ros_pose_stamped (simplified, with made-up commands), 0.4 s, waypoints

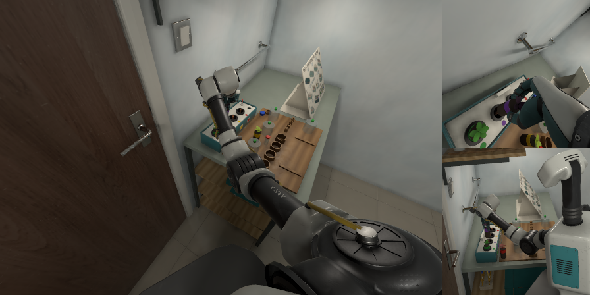R 653 -377 166, 2 -3 -100, 79 -61 4, 26, tips 15 24 124, 24 66 125, 6 65 125, -10 43 56, -22 42 51. Base. Head -28 45. Camera 89 -42 623, 59 -33 -74, -47 -88 2
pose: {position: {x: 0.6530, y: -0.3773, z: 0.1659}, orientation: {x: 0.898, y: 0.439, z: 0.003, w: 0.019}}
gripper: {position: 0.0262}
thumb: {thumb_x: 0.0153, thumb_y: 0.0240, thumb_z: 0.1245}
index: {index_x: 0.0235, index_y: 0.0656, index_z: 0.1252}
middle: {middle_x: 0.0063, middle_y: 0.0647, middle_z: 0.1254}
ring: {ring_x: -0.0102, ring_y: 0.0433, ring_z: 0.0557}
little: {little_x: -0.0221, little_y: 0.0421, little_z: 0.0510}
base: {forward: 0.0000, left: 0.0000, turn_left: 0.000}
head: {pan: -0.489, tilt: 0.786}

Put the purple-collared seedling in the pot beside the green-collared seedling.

pose: {position: {x: 0.6526, y: -0.3783, z: 0.1427}, orientation: {x: 0.897, y: 0.439, z: -0.023, w: 0.037}}
gripper: {position: 0.0117}
thumb: {thumb_x: 0.0156, thumb_y: 0.0370, thumb_z: 0.1215}
index: {index_x: 0.0230, index_y: 0.0601, index_z: 0.1235}
middle: {middle_x: 0.0060, middle_y: 0.0572, middle_z: 0.1227}
ring: {ring_x: -0.0103, ring_y: 0.0436, ring_z: 0.0555}
little: {little_x: -0.0216, little_y: 0.0417, little_z: 0.0510}
base: {forward: 0.0000, left: 0.0001, turn_left: 0.000}
